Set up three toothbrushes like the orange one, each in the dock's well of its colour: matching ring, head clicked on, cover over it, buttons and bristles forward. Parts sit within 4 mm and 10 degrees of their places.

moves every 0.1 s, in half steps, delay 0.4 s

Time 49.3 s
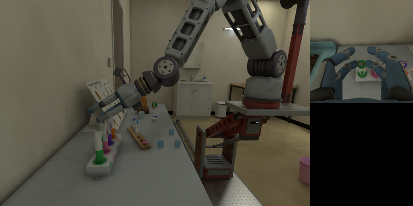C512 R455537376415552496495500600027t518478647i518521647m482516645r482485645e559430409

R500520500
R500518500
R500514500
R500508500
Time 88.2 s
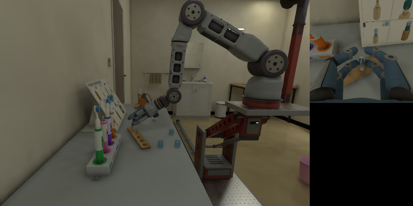C512 R472568459416555503503500600014t519485646i518515646m482515647r482485647e540441457

Rm500483491r500517491
Rm500483491r500517491
hold
hold
hold
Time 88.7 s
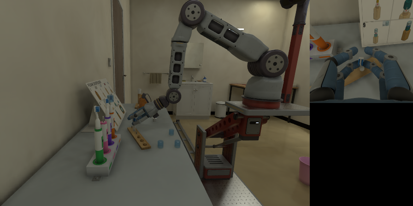C512 R472568459416555503503500600014t519485646i518515646m482509644r482491644e540441457

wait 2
R500484500
R502468499
R508450491
R515442477
R516434453500498500500
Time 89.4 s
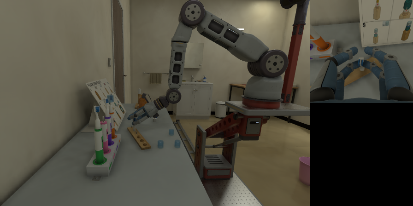C512 R472567459416555503503500600014t519485646i518515646m482509644r482491644e540440457

R509432430500496500500
R502432415500496500500
R495436410500496500500
R490440407498494501500
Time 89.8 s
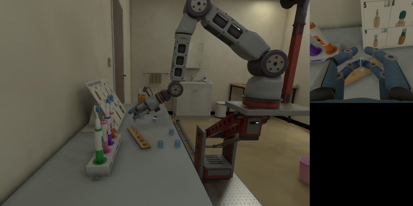C512 R474556454416555503503500600014t519485646i518515646m482509644r482491644e547430453

R483442405498492501500
R477444404499492498500
R475446404499492498500
R470450405500492500500
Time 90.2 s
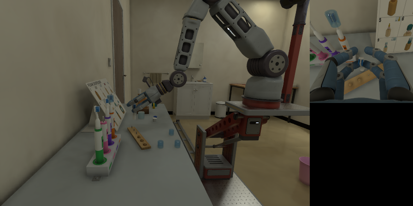C512 R473543436416554500500500600014t519485646i518515646m482509644r482491644e556420442

R466454406498492501500
R460458406498490501500
R454462408499488498500
R449474420500486500500
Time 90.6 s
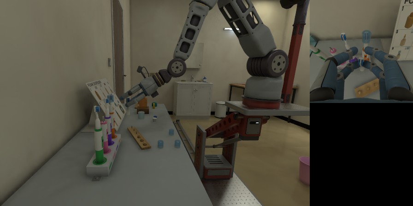C512 R468532417416555495494500600014t519485646i518515646m482509644r482491644e563415433

R448488434500484500500
R457504458498484501500
R469512479497488500500
R485512494
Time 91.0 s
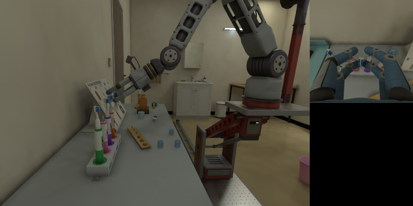C512 R459525399417555489487501599014t519485646i518515646m482509644r482491644e564415427

R495506497500496500500
R500502500
hold
hold
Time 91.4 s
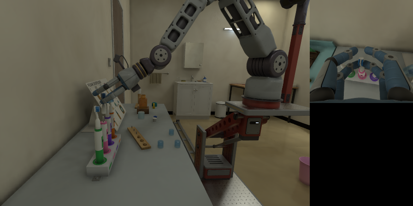C512 R452526393418555481479502598014t519485646i518515646m482509644r482491644e560420426

R500504500499500498500
R500508497
R500514497500500497500
R500518497
